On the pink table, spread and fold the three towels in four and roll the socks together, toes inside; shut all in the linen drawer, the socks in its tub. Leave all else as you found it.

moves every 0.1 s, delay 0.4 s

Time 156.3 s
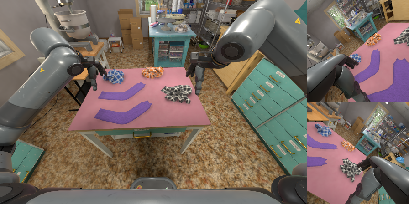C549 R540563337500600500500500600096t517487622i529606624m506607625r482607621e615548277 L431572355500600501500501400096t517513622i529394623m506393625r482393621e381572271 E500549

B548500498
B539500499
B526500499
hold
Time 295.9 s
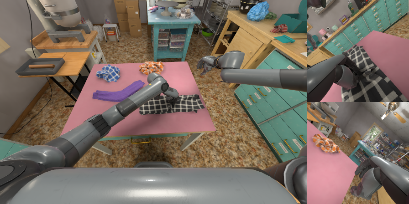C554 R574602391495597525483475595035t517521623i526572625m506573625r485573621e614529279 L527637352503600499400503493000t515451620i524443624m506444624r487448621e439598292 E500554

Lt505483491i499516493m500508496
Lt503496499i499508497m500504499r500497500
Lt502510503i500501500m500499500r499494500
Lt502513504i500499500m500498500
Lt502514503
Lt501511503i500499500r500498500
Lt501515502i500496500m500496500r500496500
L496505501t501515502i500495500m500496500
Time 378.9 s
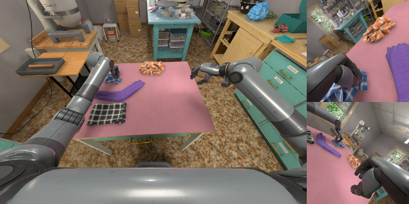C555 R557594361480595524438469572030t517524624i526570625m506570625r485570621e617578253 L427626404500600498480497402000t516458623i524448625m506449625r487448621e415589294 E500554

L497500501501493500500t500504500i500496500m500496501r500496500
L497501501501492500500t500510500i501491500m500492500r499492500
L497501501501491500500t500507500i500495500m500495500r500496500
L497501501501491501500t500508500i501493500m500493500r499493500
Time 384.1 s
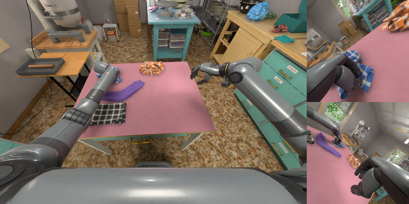C554 R557594361480595524438469572030t517524624i526570625m506570625r485570621e617578253 L420638410500600502518502402007t517463621i525441623m506437623r486440621e421591295 E500554

L499506498t501489497i500503499m500501499
Lt501486496i500506499m500503500
L499505499t503479491i499511496m500506498r500501500
Lt503480490i499513495m500507498
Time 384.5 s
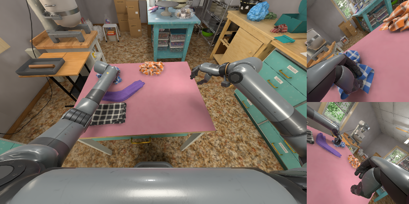C554 R557594361480595524438469572030t517524624i526570625m506570625r485570621e617578254 L420637410499600502518502402010t517464622i525440623m506436623r486439621e420591295 E500554

Lt503480490i499514495m500507498r500502500
hold
Lt504481490i499515495r500502500
L499506499t504480489i499516494m500506498r500502500
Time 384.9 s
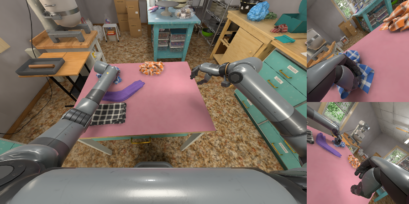C554 R557594361480595524438469572030t517524624i526570625m506570625r485570621e617578253 L420638409500600502518502402000t517454619i525441623m506440622r486440621e421591295 E500554

hold
Lt504479489i499516494m500506498
Lr500501500
Li499517494m500506498
L499506498r500501500
Lt505478488i499517493m500507497r500501500
hold
L499506498r500501500
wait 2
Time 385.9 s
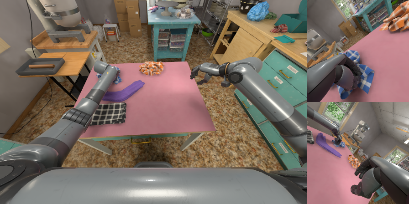C554 R557594361480595524438469572030t517524624i526570625m506570625r485570621e617578253 L420637410500600503518503402000t516454620i525442624m506442623r487445621e420591295 E500554

L498498499500500501500
L496489501501501501500
L495477504503502501500
L495467504504502501500
L494460504505502501500
L494457505506503501500
L495456505506503501500
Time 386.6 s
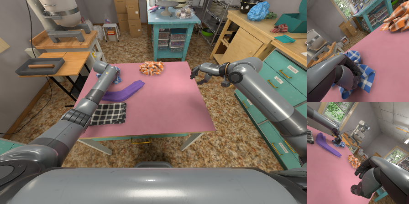C555 R557594361480595524438469572030t517524624i526570625m506570625r485570621e617578253 L419634410499600504517504401000t516454620i525442624m506442623r487445621e419590294 E500554

L496456504506503500500
L497456502506504500500
L498456500506504499500
L500455500506504498500
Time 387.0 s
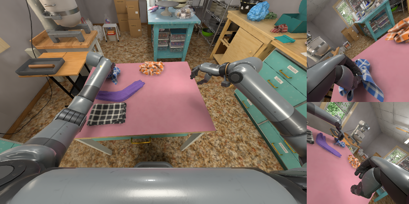C555 R557594361480595524438469572030t517524624i526570625m506570625r485570621e617578253 L416616412497599512513513402000t516454620i525442624m506442623r487445621e415588294 E500554

L500455500506504498500
L500456500506504498500
L499456500506504497500
L499456499506505497500
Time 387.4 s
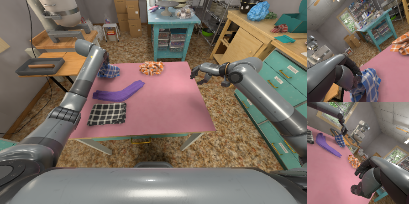C555 R557594361480595524438469572030t517524624i526570625m506570625r485570621e617578253 L415596413499598522507522403000t516454620i525442624m506442623r487445621e411585295 E500554

L500455499506505497500
L500455499506505496500
L501455499506505496500
L501456499506505496500
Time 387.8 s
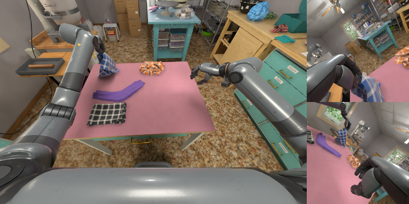C555 R557594361480595524438469572030t517524624i526570625m506570625r485570621e617578253 L415577413504595531502531405000t516454620i524442624m506442623r487445621e409580296 E500554

L500455499507505496500
L500455498506505496500
L501456498505505496500
L503456497505504496500
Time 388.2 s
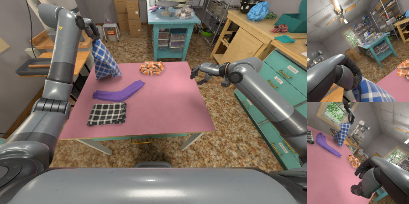C555 R557594361480595524438469572030t517524624i526570625m506570625r485570621e617578253 L416556413512591539496540408000t516453620i524442624m506442623r487445621e407573299 E500554

L505457496505504496500
L509457494504504496500
L512458491503504495500
L515461489502504495500
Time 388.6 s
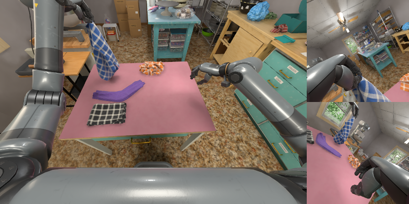C555 R557594361480595524438469572030t517524624i526570625m506570625r485570621e617578253 L417537412521587546492548413000t516453620i524442624m506442623r487445621e407565303 E500554

L519465487501505495500
L526474483500506496500i499517493
L532485479499506497500
L536494478499506497500
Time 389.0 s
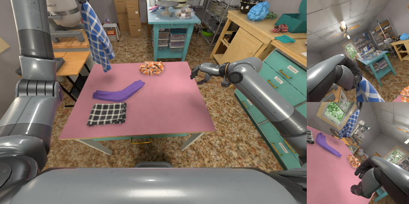C555 R557594361480595524438469572030t517524624i526570625m506570625r485570621e617578253 L421518409530582549490553416000t516453620i524442624m506442623r487445621e409557306 E500554

L538498478498506498500e504509500
L538500478497506499500e504507500
L538500478497505499500
L539499479498505498500
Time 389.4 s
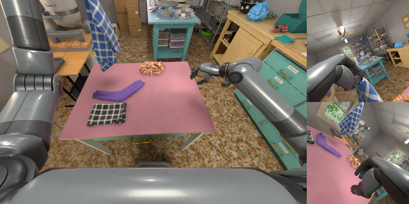C555 R557594361480595524438469572030t517524624i526570625m506570625r485570621e617578253 L434508401538580546486554417000t516453620i524443624m506442623r487445621e411557307 E500554

L539499479498505498500
L539499479497505499500
L539499479497504499500
L539499479497504499500
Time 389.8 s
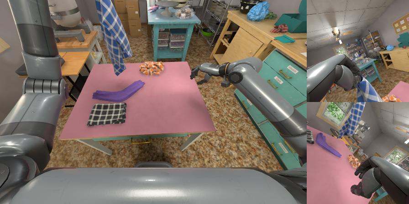C555 R557594361480595524438469572030t517524624i526570625m506570625r485570621e617578253 L451508391543581540481551416000t516453620i524443624m506442623r487445621e414560308 E500554

L538499480498504499500
L535499481498504499500
L530500484498504499500
L522500488
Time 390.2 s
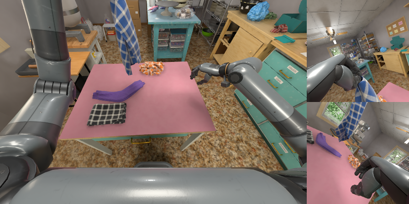C555 R557594361480595524438469572030t517524624i526570625m506570625r485570621e617578253 L469508381547582534476549416000t516453620i524443624m506442623r487445621e419561310 E500554

L515500492499501499500
L507499496499501499500
hold
L500500500
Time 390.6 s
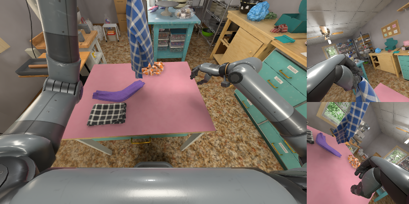C555 R557594361480595524438469572030t517524624i526570625m506570625r485570621e617578253 L483508374550582529472546416000t516453620i524443624m506442623r487445621e424561311 E500554

hold
E500499
E500486
E500461
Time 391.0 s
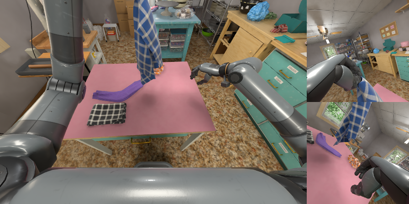C555 R557594361480595524438469572030t517524624i526570625m506570625r485570621e617578253 L486508372551582528472546416000t516453620i524443624m506442623r487445621e425561311 E500554

E500435
E500425
E500439
hold
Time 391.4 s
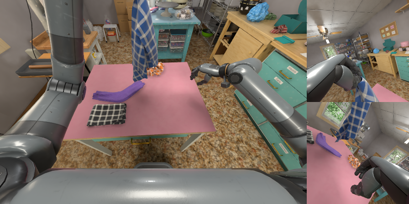C553 R557595360480595524438469572030t517524624i526570625m506570625r485570621e617578253 L486508372551582528472546416000t516453620i524443624m506442623r487445621e425562311 E500553

hold
hold
hold
hold
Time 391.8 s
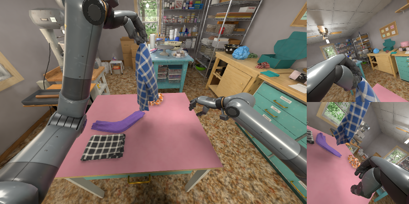C536 R557600356480595524438469572030t517524624i526570625m506570625r485570621e617584248 L486514367551582528472546416000t516453620i524443624m506442623r487445621e425568306 E500536

hold
hold
hold
hold
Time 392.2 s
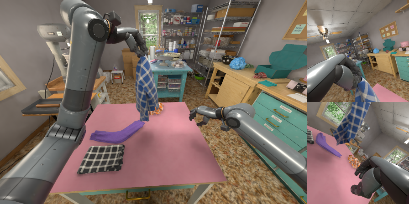C535 R557601356480595524438469572030t517524624i526570625m506570625r485570621e617585248 L486515367551582528472546416000t516453620i524443624m506442623r487445621e425568306 E500534

hold
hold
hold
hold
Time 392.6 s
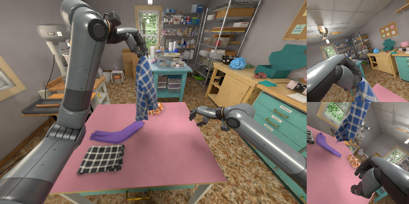C535 R557601356480595524438469572030t517524624i526570625m506570625r485570621e617585248 L486515367551582528472546416000t516453620i524443624m506442623r487445621e425568306 E500534

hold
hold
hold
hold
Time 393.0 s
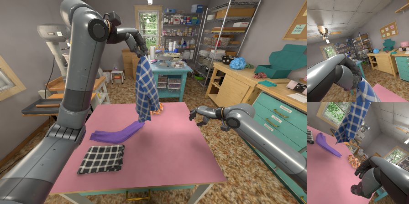C535 R557601356480595524438469572030t517524624i526570625m506570625r485570621e617585248 L486515367551582528472546416000t516453620i524443624m506442623r487445621e425568306 E500534

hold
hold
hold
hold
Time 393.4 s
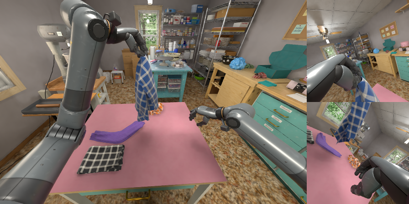C535 R557601356480595524438469572030t517524624i526570625m506570625r485570621e617585248 L486515367551582528472546416000t516453620i524443624m506442623r487445621e425568306 E500534

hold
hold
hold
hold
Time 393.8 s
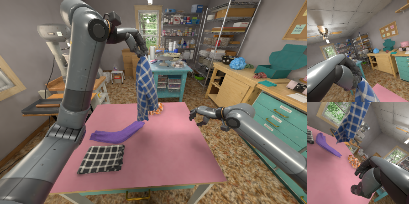C535 R557601356480595524438469572030t517524624i526570625m506570625r485570621e617585248 L486515367551582528472546416000t516453620i524443624m506442623r487445621e425568306 E500534

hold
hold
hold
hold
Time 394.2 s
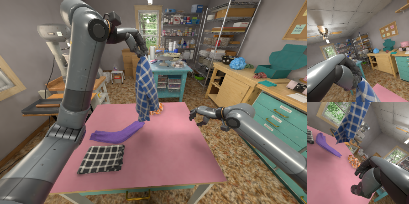C535 R557601356480595524438469572030t517524624i526570625m506570625r485570621e617585248 L486515367551582528472546416000t516453620i524443624m506442623r487445621e425568306 E500534

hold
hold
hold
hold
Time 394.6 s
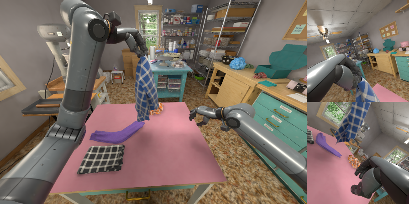C535 R557601356480595524438469572030t517524624i526570625m506570625r485570621e617585248 L486515367551582528472546416000t516453620i524443624m506442623r487445621e425568306 E500534

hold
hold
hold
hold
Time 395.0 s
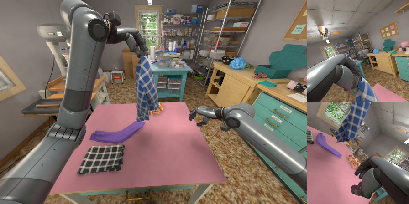C535 R557601356480595524438469572030t517524624i526570625m506570625r485570621e617585248 L486515367551582528472546416000t516453620i524443624m506442623r487445621e425568306 E500534

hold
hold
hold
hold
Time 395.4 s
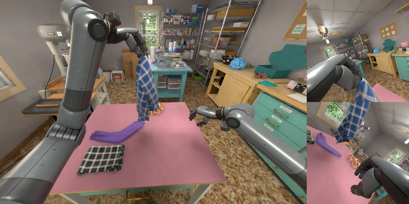C535 R557601356480595524438469572030t517524624i526570625m506570625r485570621e617585248 L486515367551582528472546416000t516453620i524443624m506442623r487445621e425568306 E500534

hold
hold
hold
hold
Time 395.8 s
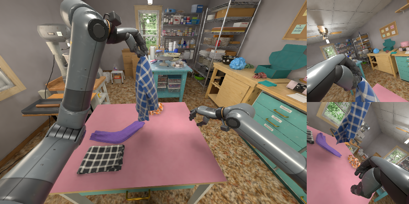C535 R557601356480595524438469572030t517524624i526570625m506570625r485570621e617585248 L486515367551582528472546416000t516453620i524443624m506442623r487445621e425568306 E500534

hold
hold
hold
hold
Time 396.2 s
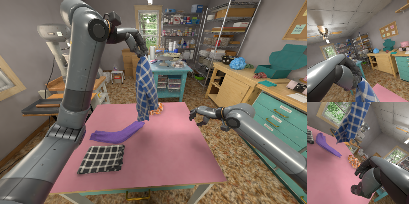C535 R557601356480595524438469572030t517524624i526570625m506570625r485570621e617585248 L486515367551582528472546416000t516453620i524443624m506442623r487445621e425568306 E500534

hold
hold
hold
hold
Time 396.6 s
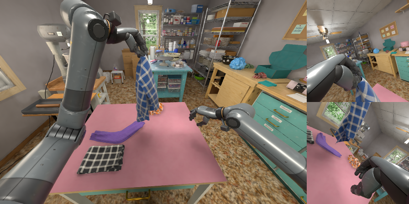C535 R557601356480595524438469572030t517524624i526570625m506570625r485570621e617585248 L486515367551582528472546416000t516453620i524443624m506442623r487445621e425568306 E500534

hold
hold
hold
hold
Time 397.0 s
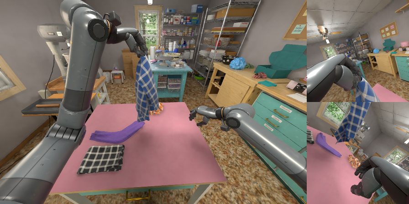C535 R557601356480595524438469572030t517524624i526570625m506570625r485570621e617585248 L486515367551582528472546416000t516453620i524443624m506442623r487445621e425568306 E500534

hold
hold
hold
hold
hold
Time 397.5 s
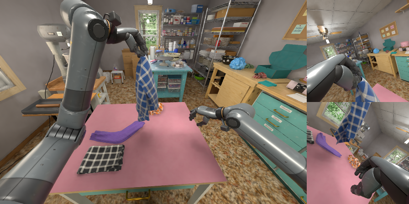C535 R557601356480595524438469572030t517524624i526570625m506570625r485570621e617585248 L486515367551582528472546416000t516453620i524443624m506442623r487445621e425568306 E500534

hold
R500501499499501502500
R500502498499503505500t500499500i500501500m500501500r500501500
R501502497498504508500 L501500499
R501503496497505509500t500498500i500502500m500502500r500501500 L503499499
R501504496497506511500m500501500r500501500 L504499499
R501505497497507512500t500498500i500502500m500501500r500501500 L504500499
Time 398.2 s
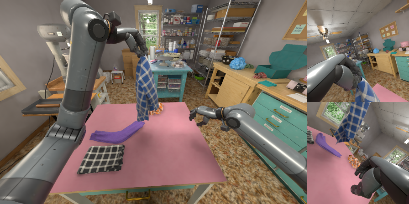C535 R557601355478595523440468573030t517524624i526570625m506570625r485570621e617585247 L486515367551582528472546416000t516453620i524443624m506442623r487445621e425568306 E500534

R500505497497508513500i500501500r500501500 L505500499
R499504497497508513500i500501500m500502500r500502500 L506500499
R499505497496507513500t500499500m500501500 L506500499
R499505497496507512500t500498500i500501500m500502500 L507500499
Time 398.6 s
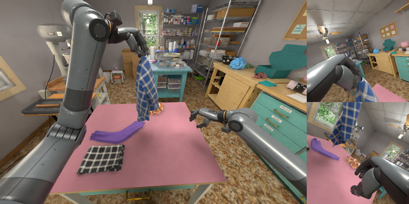C535 R557603354465591522452463579033t517522624i526572625m506572625r485572621e615590242 L487515367551582528472546416000t516453620i524443624m506442623r487445621e425568306 E500534

R498505498497507512500i500501500r500501500 L508500499
R498505498497507513500t500498500i500502500r500501500 L508500499
R498505498496507513500m500501500r500501500 L509499498
R497505498496507513500t500498500i500502500m500501500r500502500 L510499498
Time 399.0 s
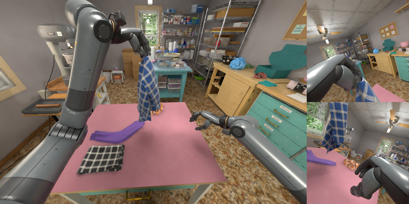C535 R556605353450584521469460586036t517521624i526573625m506573625r485574621e613595237 L490515366551582528472546416000t516453620i524443624m506442623r487445621e427568306 E500534

R496505499497507513500t500499500m500501500 L510500498
R496505499497507512500t500498500i500501500m500502500r500502500 L511500499
R496505499496507512500i500501500 L511500499
R496505499496507513500t500498500i500502500m500502500r500501500 L511500498
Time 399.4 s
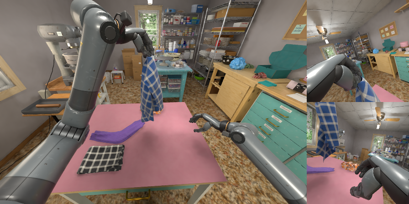C535 R555606352437574523487460591040t517519624i526575625m506575625r485575621e609601233 L494515366551582528472546416000t516453620i524443624m506442623r487445621e428567307 E500534

R495504499497507513500r500501500 L512500498
R495505499497507513500i500501500 L513499498
R493504500497507513500 L513499498
R491505500497507513500 L514500498
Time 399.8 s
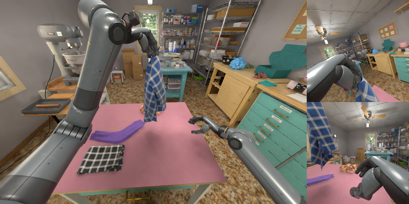C535 R553608352426562526504465593043t517517624i526576625m506577625r485577621e603606229 L499515365551582528472546416000t516453620i524443624m506442623r487445621e431566308 E500534

R489505501496507513500 L515500498
R486504502496507513500 L516500497
R483504503497507512500 L517500497
R481504503497507512500 L518500498
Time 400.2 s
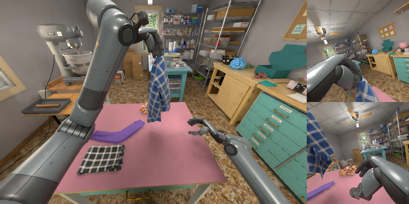C535 R550609352418547532520472594045t517516624i526577625m506578625r485577621e595612225 L505515364551582527472546416000t516453620i524443624m506442623r487445621e434565308 E500534

R481504504496508513500 L519500497
R480504504496508513500 L520500497
R480503504497506511500e465510499 L518499497
R482503504497505509500e477506500 L516499498
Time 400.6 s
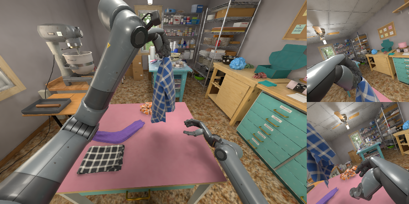C535 R543611353414532539535483592045t517516624i526577625m506578625r485577621e581620224 L512515363551582527472546416000t516453620i524443624m506442623r487445621e438564309 E500534

R487502503498504507500e484503500 L513500498
R492501502499503505500e488502499 L509500498
R496501501499502503500e494501499 L504500499
R499500500e498500500
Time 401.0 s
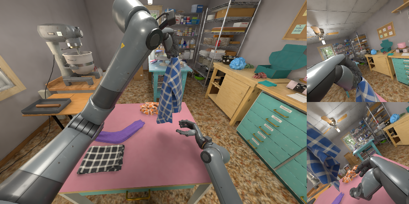C535 R535611355413519546546495589045t517516624i526577625m506578625r485577621e566625223 L521515362551582527472546416000t516453620i524443624m506442623r487445621e442562310 E500534

hold
hold
hold
hold
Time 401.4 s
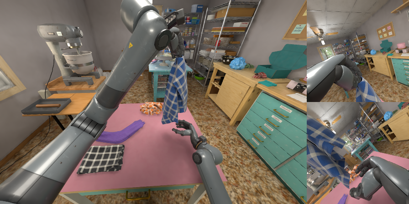C535 R532612356414514549550500587045t517516624i526577625m506578625r485577621e563625223 L524515362551582527472546416000t516453620i524443624m506442623r487445621e443561310 E500534

hold
hold
hold
hold
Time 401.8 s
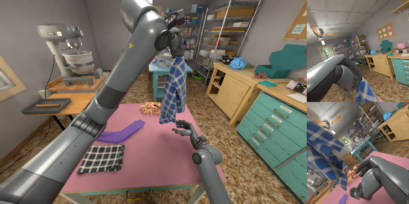C535 R532612356414514549550500587045t517516624i526577625m506578625r485577621e563625223 L524515362551582527472546416000t516453620i524443624m506442623r487445621e443562310 E500534

hold
hold
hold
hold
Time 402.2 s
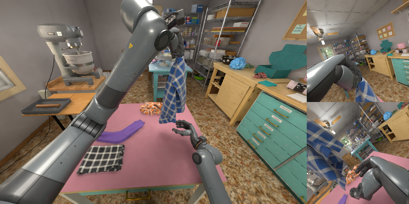C535 R532612356414514549550500587045t517516624i526577625m506578625r485577621e563625223 L524515362551582527472546416000t516453620i524443624m506442623r487445621e443562310 E500534

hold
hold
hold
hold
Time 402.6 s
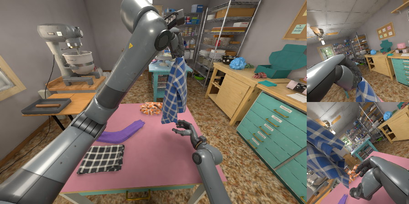C535 R532612356414514549550500587045t517516624i526577625m506578625r485577621e563625223 L524515362551582527472546416000t516453620i524443624m506442623r487445621e443562310 E500534

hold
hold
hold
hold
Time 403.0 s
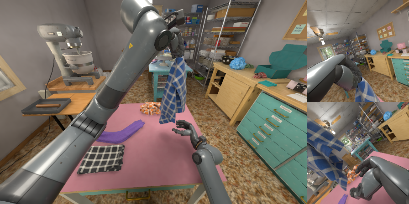C535 R532612356414514549550500587045t517516624i526577625m506578625r485577621e563625223 L524515362551582527472546416000t516453620i524443624m506442623r487445621e443562310 E500534

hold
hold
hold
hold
